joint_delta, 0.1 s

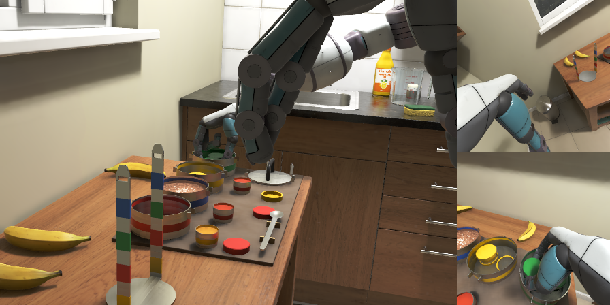R joints 126 78 -121 96 96 -22 27, 730 -489 54, 5 41 -91, 99 -12 0, 27, tips 22 26 153, 22 91 155, 9 56 79. L joints 109 106 -60 130 88 -69 28, 502 499 364, 0 0 -100, -100 0 0, 119, tips 22 14 152, 30 -130 154, 6 -130 154. Torso joints 392. Base. Camera 564 862 447, 9 -96 -26, -99 -10 5

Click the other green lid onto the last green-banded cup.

R499501501500501500498486t500501500i500498500m500500500 B500500500
